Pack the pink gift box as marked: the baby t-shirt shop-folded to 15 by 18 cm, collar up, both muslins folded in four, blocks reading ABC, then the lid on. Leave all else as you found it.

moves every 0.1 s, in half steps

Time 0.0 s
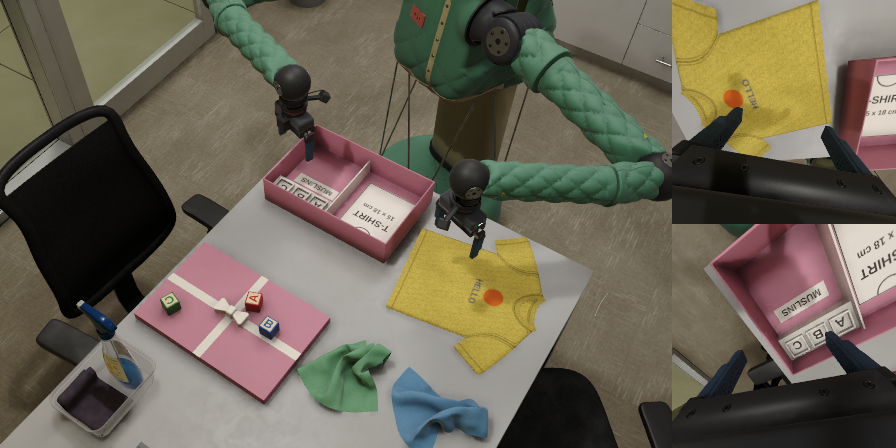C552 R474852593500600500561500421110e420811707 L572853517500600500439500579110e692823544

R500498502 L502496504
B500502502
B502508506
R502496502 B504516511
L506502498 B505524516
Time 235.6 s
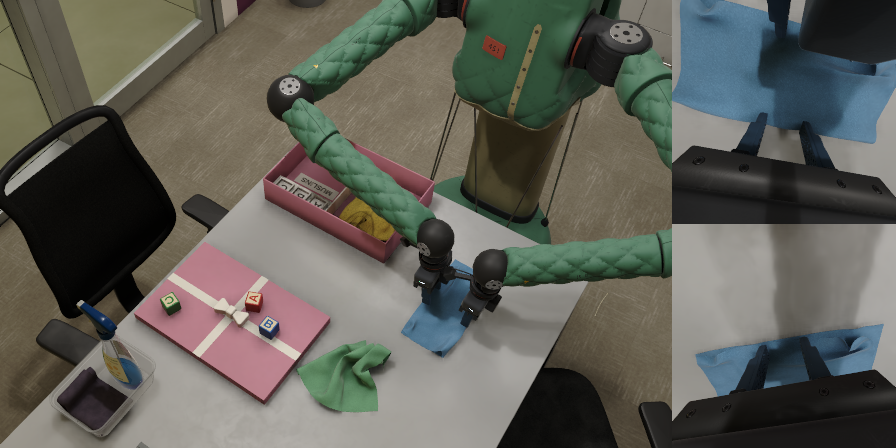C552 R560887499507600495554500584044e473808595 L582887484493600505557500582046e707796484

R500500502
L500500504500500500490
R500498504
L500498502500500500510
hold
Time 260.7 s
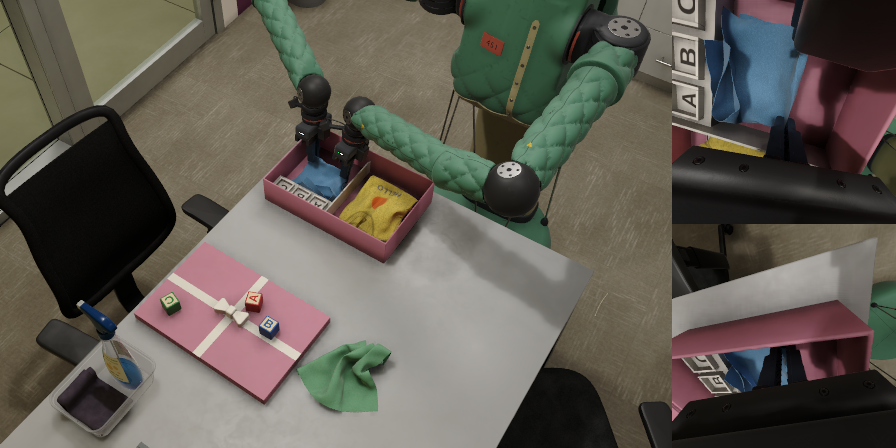C552 R485882609498598482557516581009e448796734 L507882594484598491555517582003e594792506

R519512525506500496500e502510508 L519512527506500496500
R517506523506498496500e500496504 L517506523506500494500
R515500519508498496500 L515500519508500496500
R515504517508500496500 L515504515508500496500
R510500510506500498500 L508500510506500498500
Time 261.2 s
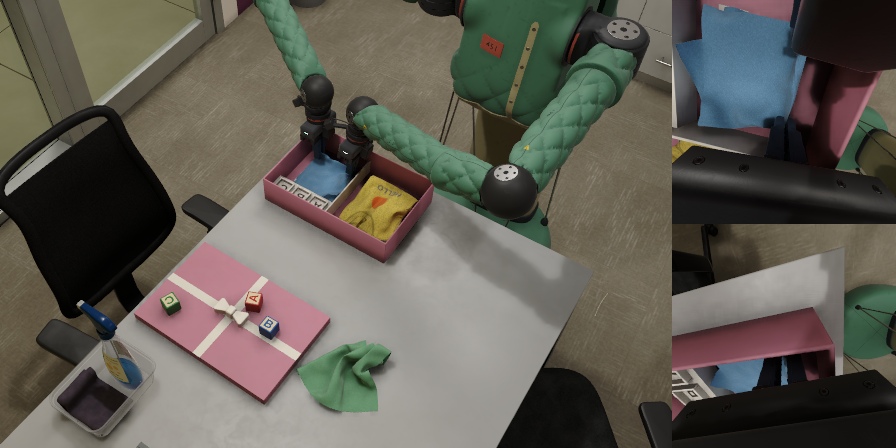C552 R489884615502599488557509582009e449797736 L511884600488599497556509583003e593795507

R506498506504500498500 L504498506504500498500
L504498504
hold
hold
hold
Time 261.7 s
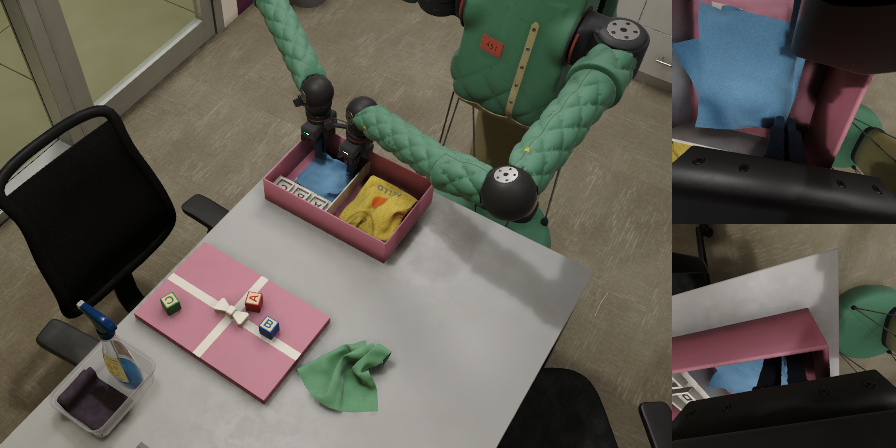C552 R490884615503599489557507582009e449797736 L511885601489599499556507583003e593795507

R502496502500500500504 L502498500500500500510
R502496502500500500510
R500496500502500500500 L502496502502502500500
R500496500502500498500 L502496502504502498507
R502496500504498498500 L502496500504500498500
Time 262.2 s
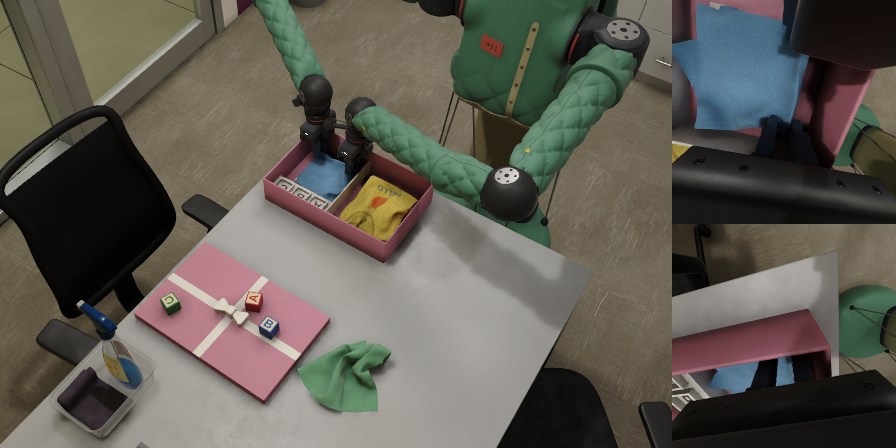C552 R489884615504599491557505582019e449797736 L511884601490600501557505582020e594796506

R504496502506498498500 L502496500506500498500
R504488502506500496500 L504488502506500496500
R504480504504500496500 L504480504504500496500
R506472506502500498500 L504472506
R506466506502500500500 L504466506502500500500
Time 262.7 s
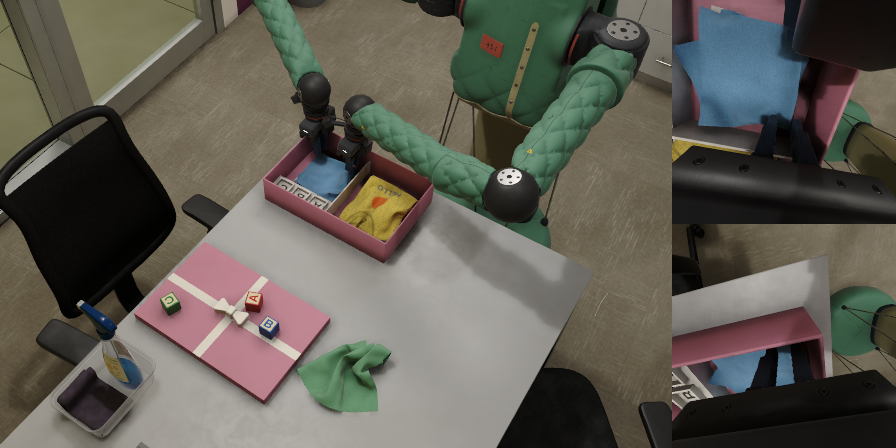C552 R490880616507600494556501583019e449796736 L512880601493600504557500582020e595795506

R504464504 L504464502
R502464498500500500503 L502464498
R500464496 L500462496
R498464496 L500464494500500500503
R498464494 L500466494
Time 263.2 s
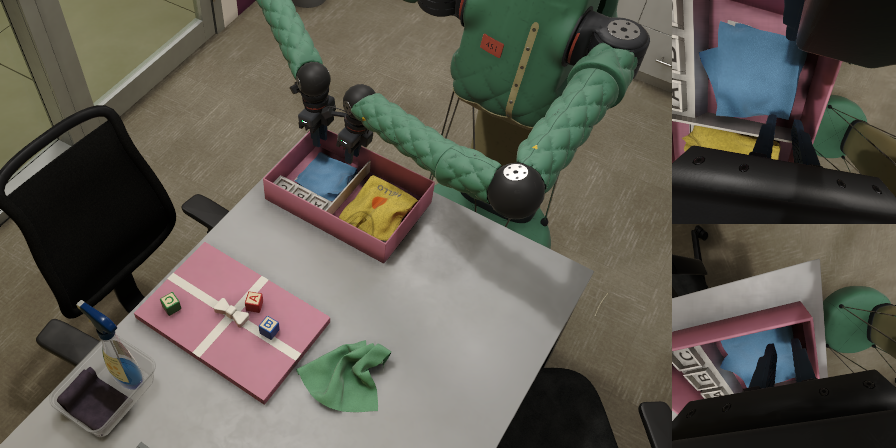C552 R489871616507600495556500583022e449794737 L511871600493600505557500582023e596791504

R498466492 L500466494
R500466490 L502464490
R499466488500500500503 L503468486
R499468488 L505470482e508482496
R498472490 L507472482500500500503
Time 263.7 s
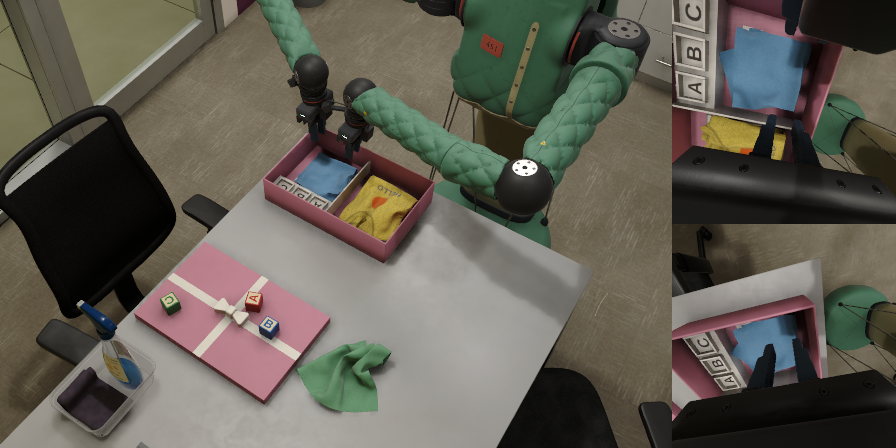C552 R488862613507600495556500583025e449793735 L511863597493600505557500582023e599786503

R500478490 L509476484
R500482492 L509482488
R500486494 L506486492
R502492496 L504492496
L504496498
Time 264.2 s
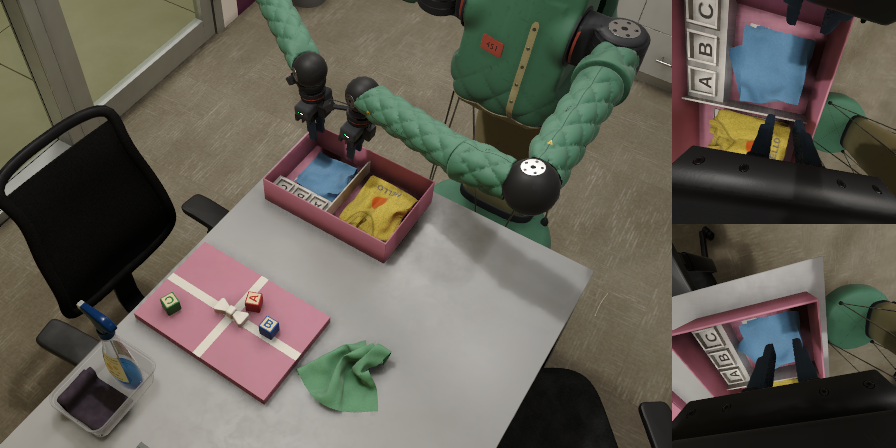C552 R488859611507600495556500583025e448792734 L513860594493600505557500582026e602783501

hold
R504496502 L502496500
hold
R502496500
R502496498 L506496496
R500494496500498502500 L510494490498498500500
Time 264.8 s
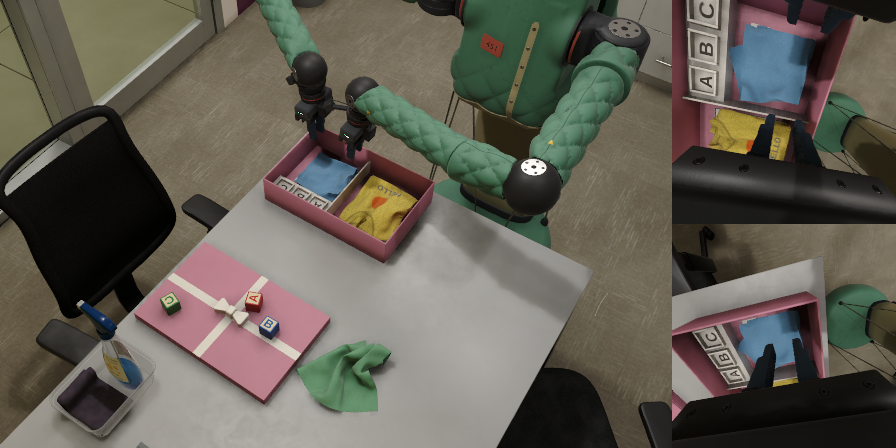C552 R488859611507600495556500583025e448792733 L513859593493600505557500582026e602783500

R498492492500494502500 L515490479498494500500
R495488486500492502503 L519486471500494500500
R491486480498490502500 L524484459500492500500
R487484475498488504500 L530482449498488498503
R487480471498484504500 L535478438498486498500
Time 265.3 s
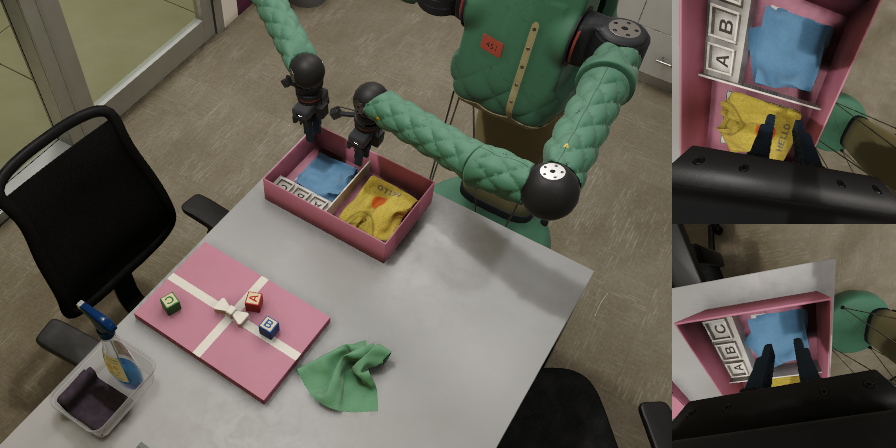C552 R485857606506600495549502587028e446792729 L518856584493600503550501586028e611781495

R484480465498482504500 L537476430498484498500e561484471
R482480459498480504500e486494455 L536478422498482498500e563484473
R482482455498478504500e486492451 L534480418498482498500e567488473
R482484453498478504503 L532486418498482498500e565496475
R482488453498478504500 L532488416498480500503e563500479
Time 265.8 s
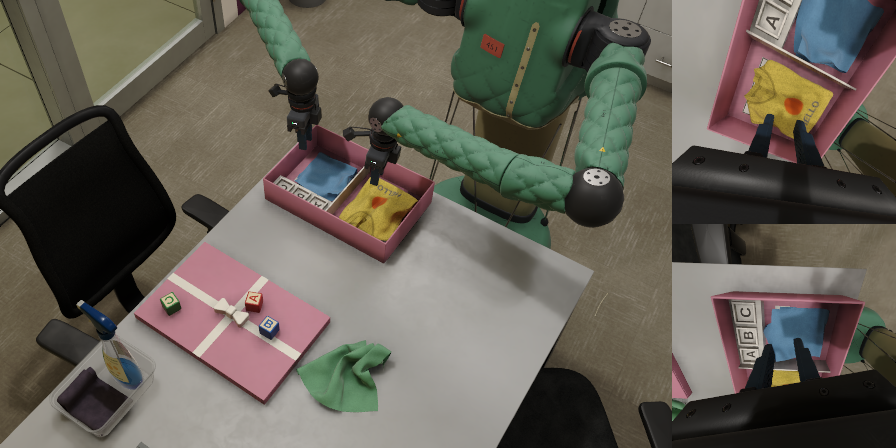C552 R480852594503600494531505595030e443791718 L527851562494600501535501594029e631776488

R484490449498478504500 L530492416498480500500e561502481
R485490445496476504500 L528492413498480498500e559498483
R489490440496474504500 L524494413498480498500
R491492438496474504500 L520494415498480500500
R493492434498474506503 L520494413500480500500
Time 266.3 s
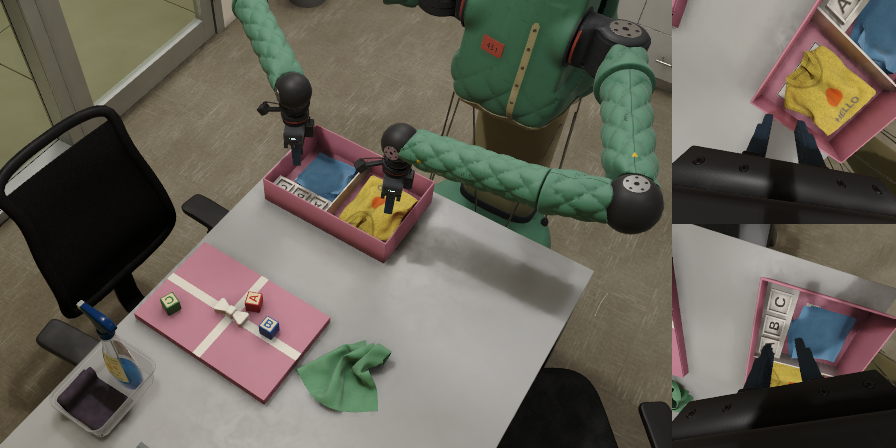C552 R475851579502600492508507599031e440791704 L533850538495600498517502599032e648775483

R493492430498476506500 L520494411500480500500
R497492430496476504500 L516496411498480500503e534506494
R497494430496474504500e494498424 L512496413498478500500e532502494
R497494428498472504500e498496422 L510494413500478500500e524504497
R498492424498472504500 L510496409500478500500e522508497
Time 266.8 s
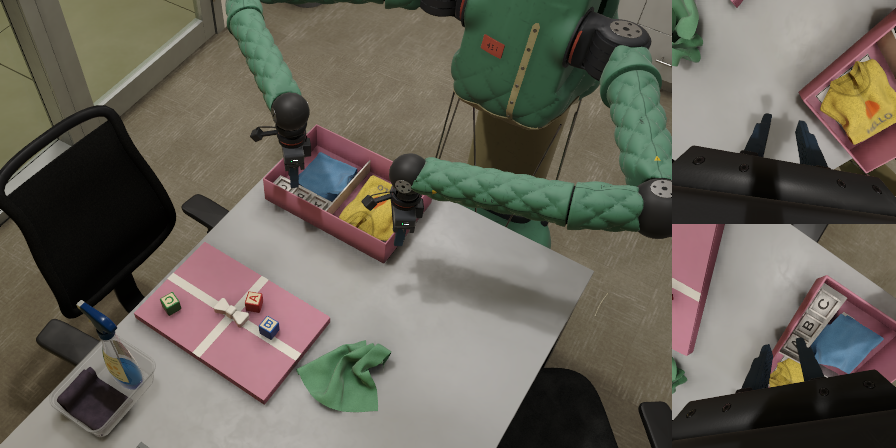C552 R473850559500600491483509598034e438790685 L537850514496600498497502600035e660775481

R498496424496472506500 L508498410498478502500e518512497
R498498424496472506500 L504498412498478502500e512514497
R500498424498472506500 L502498410498478502500e506514498
R501500426498472506500 L502502410500478502500e498510500
R502500426498470504500 L500504410500478502500e492512500
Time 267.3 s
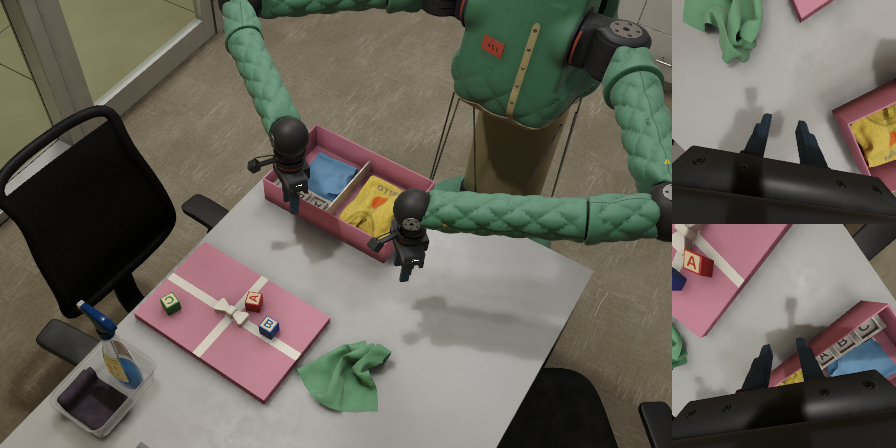C552 R472850538498599489457509590034e440790666 L537850489495600497476502597035e665776481

R504502426498470504500 L498508412498480502500
R504500424498472506500 L496508412498480502500
R506506424498472506500 L496512412498478502500
R506508420498470506500e522504409 L490514412500478502500e464522500
R506508418498470506500 L486516417500478502500e460518502
